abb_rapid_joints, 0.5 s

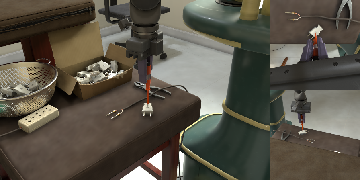R joints -65 45 27 125 -56 23 -55, 89 396 112, 0 0 -100, 23 -97 0, 14. Torso joints 513. Camera -411 885 464, 65 -58 -49, -68 -74 -2
MoveAbsJ [-64.7,45.1,27.0,124.6,-55.9,23.0,-55.0], vmax, fine, tool0;
g_MoveTo 13.7;
Set_torso [513.1];

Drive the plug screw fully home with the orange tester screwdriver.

MoveAbsJ [-64.5,45.3,26.8,124.5,-56.1,22.9,-55.1], vmax, fine, tool0;
g_MoveTo 4.7;
